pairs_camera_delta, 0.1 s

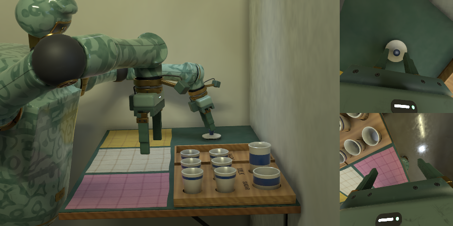R -43 68 1133, 4 98 21, -20 21 -96, 110. L 147 48 1769, 34 90 28, 29 19 -94, 40. Base. Camera 467, -4 -98 -21

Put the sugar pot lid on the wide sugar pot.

R: position x=+0 y=+0 z=+0 | L: position x=+6 y=+12 z=+4 rotation rx=+0.0 ry=+0.0 rz=-0.1
